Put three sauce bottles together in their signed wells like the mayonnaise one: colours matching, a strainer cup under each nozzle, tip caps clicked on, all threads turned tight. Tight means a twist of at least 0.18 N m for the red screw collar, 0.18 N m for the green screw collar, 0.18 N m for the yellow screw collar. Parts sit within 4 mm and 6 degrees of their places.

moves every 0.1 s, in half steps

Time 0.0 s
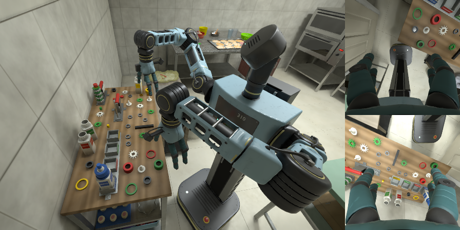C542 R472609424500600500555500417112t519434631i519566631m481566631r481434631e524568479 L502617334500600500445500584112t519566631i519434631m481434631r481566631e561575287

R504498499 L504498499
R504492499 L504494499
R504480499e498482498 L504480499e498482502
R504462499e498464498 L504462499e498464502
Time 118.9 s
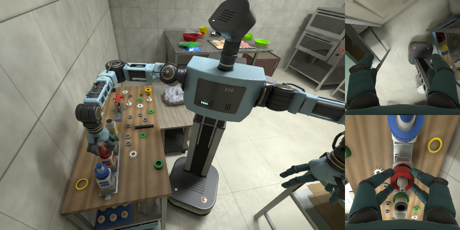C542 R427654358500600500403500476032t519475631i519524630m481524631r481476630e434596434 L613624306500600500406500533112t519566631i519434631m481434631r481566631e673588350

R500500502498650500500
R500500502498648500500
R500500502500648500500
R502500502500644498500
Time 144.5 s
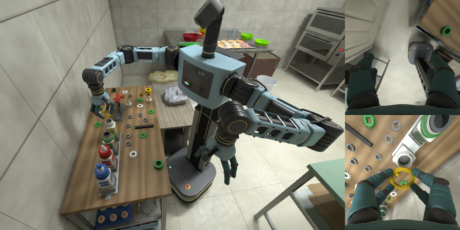C542 R414649412500600501439500421036t519474630i519526631m481525630r481474630e435594486 L542624325500600500435500576112t519566631i519434631m481434631r481566631e615588333

R538522465498476500500
R524512477498480498500
R514506489
R507504495
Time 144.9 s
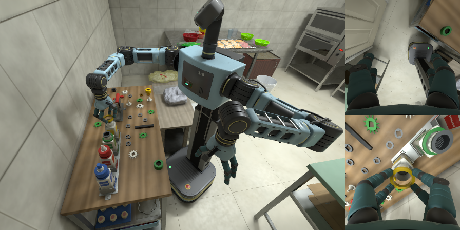C542 R417651408500600500447500415036t519474630i519526631m481525630r481474630e435594483 L542624325500600500435500576112t519566631i519434631m481434631r481566631e615589333

hold
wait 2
R500500502
R500502500
R500506500
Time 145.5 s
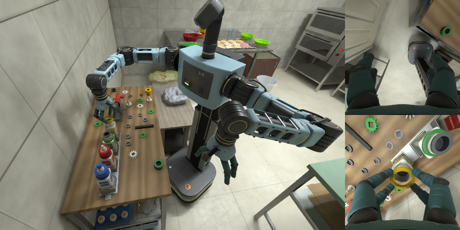C542 R418651407500600500447500415036t519474630i519526631m481525630r481474630e435595482 L542624325500600500435500576112t519566631i519434631m481434631r481566631e615589333

R500510500m500477492
R502516502500500502500
R502522502
R502526502
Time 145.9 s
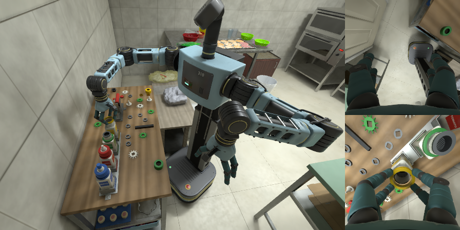C542 R418654407500600500447500415036t519474630i519526631m481525630r481474630e435595482 L542624325500600500435500576112t519566631i519434631m481434631r481566631e615589333

R500528502
R501534504
R499540504
R498538502
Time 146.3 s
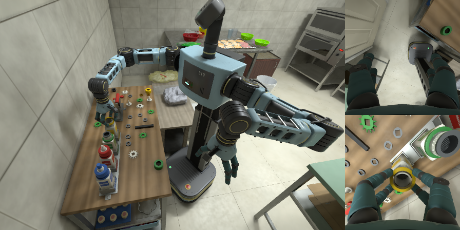C542 R418656407498600500447499415036t519474630i519527631m481526630r481474630e435597482 L542624325500600500435500576112t519566631i519434631m481434631r481566631e615589333

R498534502
R499526504
hold
hold
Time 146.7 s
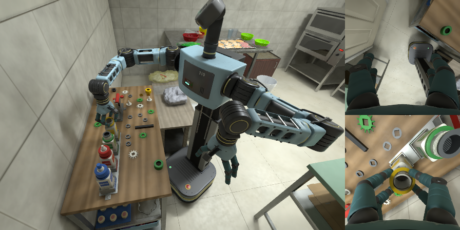C542 R418658407499600499447498415029t519475630i519520629m481525630r481481629e435598482 L542624325500600500435500576112t519566631i519434631m481434631r481566631e615589333

hold
R499518504t500507499i500492498m500489498r500508498
R501512504t500501500i500500501m500501500r500500501
R501508504t500498500i500502500m500502500r500498500
R501502504t500496500i500504500m500504500r500496500
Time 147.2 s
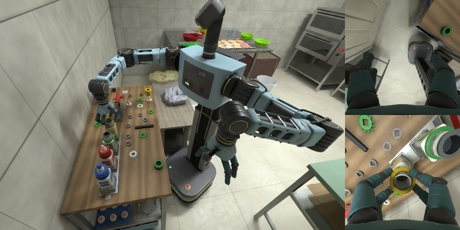C542 R418658407499600499447499415030t519474630i519520629m481527630r481480629e435598482 L542624325500600500435500576112t519566631i519434631m481434631r481566631e615589333

R501498504t500490500i500514501m500509500r500487500
R501496504t499488501i500518503m500511501r500484501
R501496504502500500500t499493501i500521503m500507501
Rt499498501i500513502r500493501
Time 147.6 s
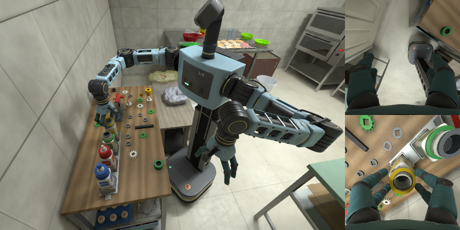C542 R418658407500600500447500415057t519462631i519535631m481536631r481466630e435598482 L542624325500600500435500576112t519566631i519434631m481434631r481566631e615589333

Ri500503500
R502498502t500501500i500497500
hold
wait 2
R502498502505500503500r500501500
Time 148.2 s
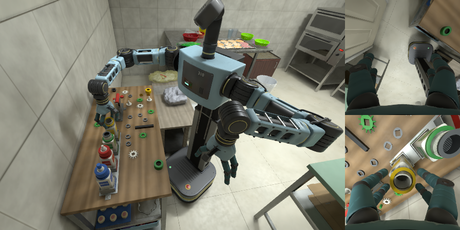C542 R418658407500600500447500415057t519463631i519537631m481537631r481463631e435597482 L542624325500600500435500576112t519566631i519434631m481434631r481566631e615589333

R502498500511500506500t500505500i500493500m500492500r500508500
R504496497522500510500t500502500i500497500m500497500r500502500
R503496495531500513500t500507499i500490499m500490499r500510499
R505494495535500516500t500499500i500501500m500501500r500498500
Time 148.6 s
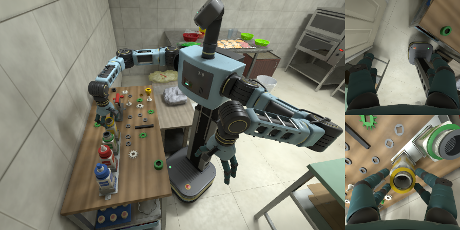C542 R418657407496599510447506415049t519467631i519533631m481532631r481468631e435597477 L542624325500600500435500576112t519566631i519434631m481434631r481566631e615589333

R505494495538500518500t500499500
R503494495538500518500
R503494495536500518500
R504494497531500515500
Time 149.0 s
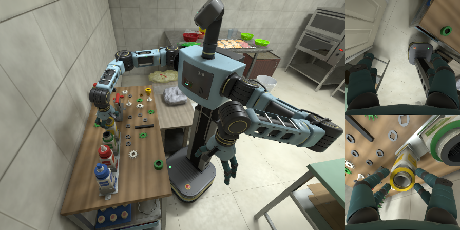C542 R418657406487595530446518418051t519466631i519534631m481533631r481466631e437596465 L542624325500600500435500576112t519566631i519434631m481434631r481566631e615589333

R504496499525500512500
R502498500516500507500
R502498502
hold
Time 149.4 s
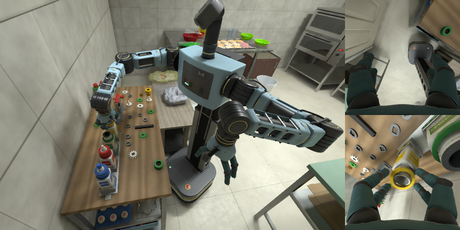C542 R418656406482590540445525420052t519466631i519534631m481534631r481466631e439595459 L542624324500600500435500576112t519566631i519434631m481434631r481566631e615589333

hold
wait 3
R499500504
Re501492494
hold
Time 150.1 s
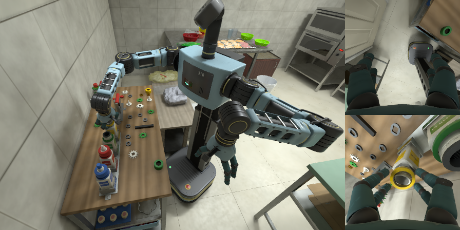C542 R418656406482590540445525420052t519466631i519534631m481534631r481466631e439595459 L542624324500600500435500576112t519566631i519434631m481434631r481566631e615589333

hold
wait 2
Rt500506500i500494500m500494500r500506500
R500500502500502502500t500502500i500498500m500498500r500502500
Rt500507499i500489498m500489498r500511499
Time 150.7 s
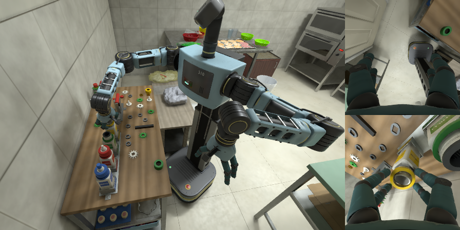C542 R418656406482590540445525420046t519469631i519531631m481531631r481468631e439594459 L542624325500600500435500576112t519566631i519434631m481434631r481566631e615588333

Rt500505500i500495500m500495500r500505500
Ri500495500m500495500r500505500
R503498504t500502500i500496500m500497500r500504500
R502494502t500508498i500486497m500486497r500513497
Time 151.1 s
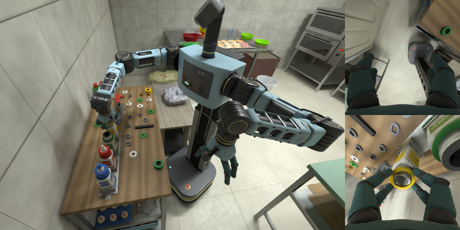C542 R418656406482589541444525421040t519472631i519528631m481527631r481472631e439594458 L542624325500600500435500576112t519566631i519434631m481434631r481566631e615588333

R502490502498498498500t500514496i500477493m500477493r500522493
R500486502489498494500t500515496i500475492m500476492r500524492
R499486504477498488500
R497488509467498484500t500514496
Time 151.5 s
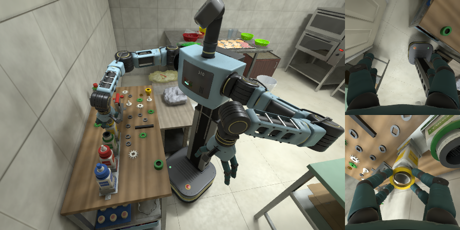C542 R418654405484592536445522419036t519474630i519526631m481525631r481474631e438594461 L542624324500600500435500576112t519566631i519434631m481434631r481566631e615588333

R496488513458500481500
R497490515456500480500
R495488515456500480500
R496490511460500483500
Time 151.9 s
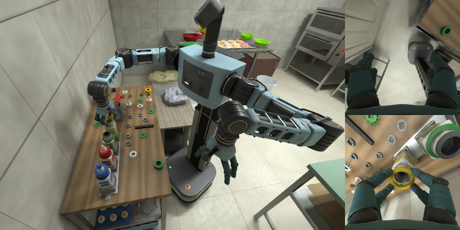C542 R418653407494599514447509415036t519474630i519526631m481525631r481474631e435594474 L542624325500600500435500576112t519566631i519434631m481434631r481566631e615588333

R497492509469500487500
R499496506480500491500
hold
hold
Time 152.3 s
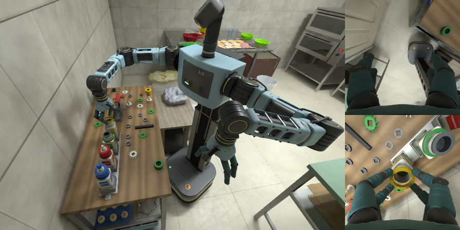C542 R418652407499600501448500415036t519474630i519526631m481525631r481474631e435595482 L542624325500600500435500576112t519566631i519434631m481434631r481566631e615588333

hold
hold
R501502504498500500500
R501504504496500499500
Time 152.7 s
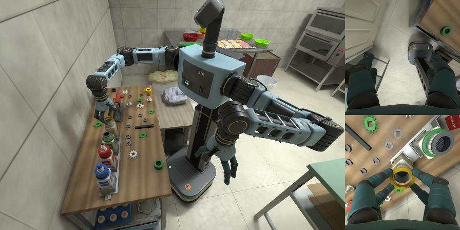C542 R418652407500600500448500415036t519474630i519526631m481525631r481474631e435595482 L542624325500600500435500576112t519566631i519434631m481434631r481566631e615588333

R501510504
R502516502
R502520502
R500520502
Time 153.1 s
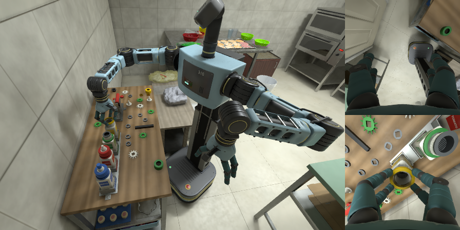C542 R418655407500600498448499415036t519474630i519526631m481525631r481474631e435597483 L542624325500600500435500576112t519566631i519434631m481434631r481566631e615588333

R500520502
R500520502
R502522502
R500520502
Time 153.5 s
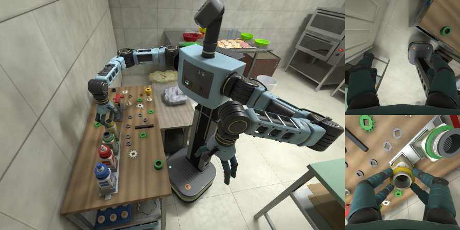C542 R418659407500600498448499415036t519474630i519526631m481525631r481474631e435598483 L542624325500600500435500576112t519566631i519434631m481434631r481566631e615588333

R500516502
R500512502
R502508502
hold
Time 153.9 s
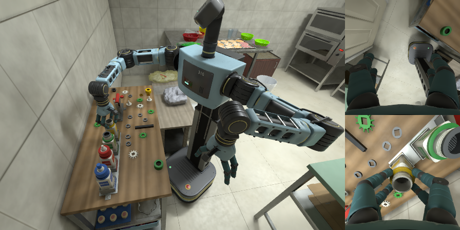C542 R418661407500600498448499415036t519474630i519526631m481525631r481474631e435599483 L542624325500600500435500576112t519566631i519434631m481434631r481566631e615588333

hold
hold
Rt499510497i501482494m501483494r501518495
R501500504500498500500t500503500i500494499m500494499r500506499
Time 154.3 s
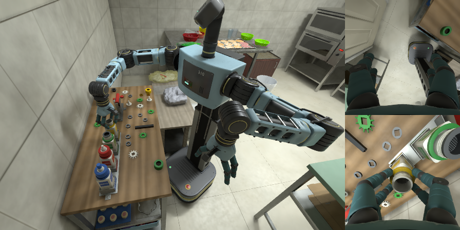C542 R418661407500600498448499415036t519473630i519526631m481525631r481474631e435599483 L542624325500600500435500576112t519566631i519434631m481434631r481566631e615588333

Rt500499500i500501500m500501500r500499500
Rt500497500i500503500m500503500r500497500
Rt500495500i500505500m500505500r500495500
R502498502t500493500i500507500m500508500r500493500
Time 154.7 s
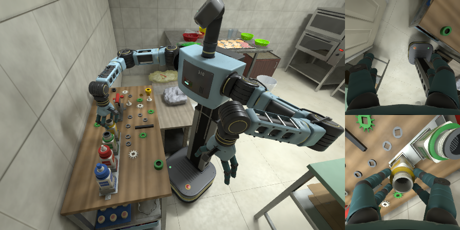C542 R418661407500600498449499414045t519469630i519530631m481529631r481470631e435599483 L542624325500600500435500576112t519566631i519434631m481434631r481566631e615588333

R502486502502498502500r500495500
R502470502502496502500t500498500i500503500m500504500
R501442504502492502500e497472496
R499416508502488500500
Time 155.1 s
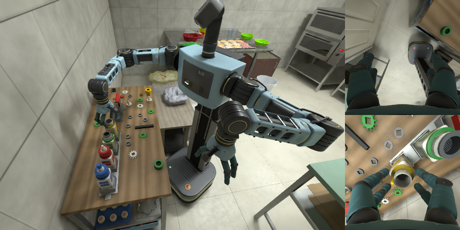C542 R418656407500600500451499413052t519466630i519534631m481534631r481466631e435597482 L542624325500600500435500576112t519566631i519434631m481434631r481566631e615588333

R498402521502486500500
R497404537500484500500
R495420560500482500500
R490442581500482500500
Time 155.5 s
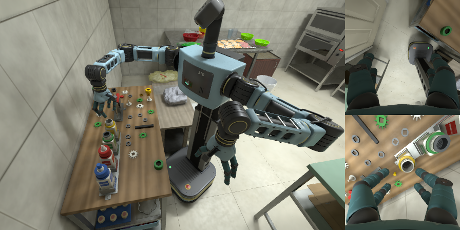C542 R417641413499600499459499409052t519466631i519534631m481534631r481466631e435592487 L542624325500600500435500576112t519566631i519434631m481434631r481566631e615588333

R487466606502482500500
R484486625502482500500
R483502639502482500500
R483512643502482500500
